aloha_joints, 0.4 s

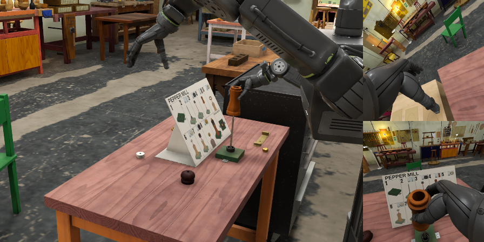R joints -42 30 61 120 77 -57 32, 319 -505 256, 50 49 -71, 71 -71 0, 36, tips 13 10 105, 20 59 106, 5 58 105, -9 36 47, -18 35 43. L joints 126 8 -111 87 90 -69 80, 548 -53 453, 0 0 -100, -100 0 0, 81, tips 13 10 103, 18 -89 104, 3 -90 105, -11 -90 102, -24 -88 86. Torso joints 876. Base. Camera 272 1012 690, 15 -93 -34, -98 -18 4
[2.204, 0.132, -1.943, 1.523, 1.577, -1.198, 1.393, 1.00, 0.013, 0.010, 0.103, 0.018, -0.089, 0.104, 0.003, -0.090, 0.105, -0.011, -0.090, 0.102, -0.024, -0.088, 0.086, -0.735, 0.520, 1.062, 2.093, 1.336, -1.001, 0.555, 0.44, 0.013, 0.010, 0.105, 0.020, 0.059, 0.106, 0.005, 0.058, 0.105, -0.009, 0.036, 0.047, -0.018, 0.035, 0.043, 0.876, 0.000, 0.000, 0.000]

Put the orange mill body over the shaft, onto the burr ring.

[2.204, 0.131, -1.943, 1.522, 1.577, -1.198, 1.392, 1.00, 0.013, 0.010, 0.103, 0.018, -0.089, 0.104, 0.003, -0.090, 0.105, -0.011, -0.090, 0.102, -0.024, -0.088, 0.086, -0.711, 0.460, 0.953, 2.026, 1.274, -0.912, 0.448, 0.26, 0.015, 0.030, 0.102, 0.019, 0.047, 0.103, 0.005, 0.050, 0.102, -0.009, 0.036, 0.047, -0.018, 0.035, 0.043, 0.876, 0.000, 0.000, 0.000]
